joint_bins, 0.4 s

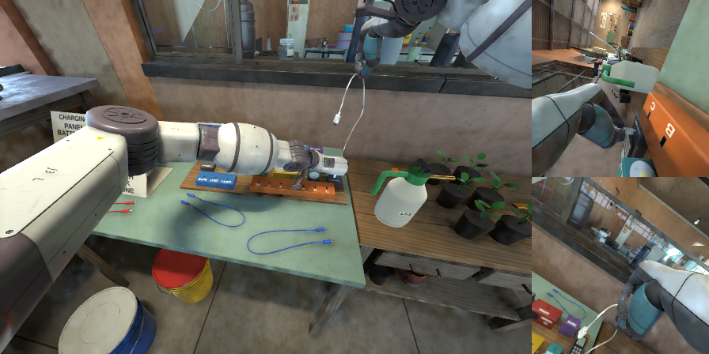R joints 127 45 -76 100 54 -76 55, 871 -170 433, 30 0 -96, 96 0 30, 0, tips 24 48 134, 28 64 136, 9 56 80. L joints 116 20 -109 82 59 -2 -19, 870 -186 76, 67 -30 -67, 17 95 -26, 0, tips 18 -49 153, 24 -69 156, 9 -56 78. Torso joints 395. Base. Camera 231 11 574, 75 10 -66, 14 -99 0

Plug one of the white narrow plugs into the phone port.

128 128 128 128 128 128 128 1 128 128 128 128 128 128 128 128 128 129 128 124 126 130 136 130 1 128 128 128 128 128 128 128 128 128 128 128 128 128
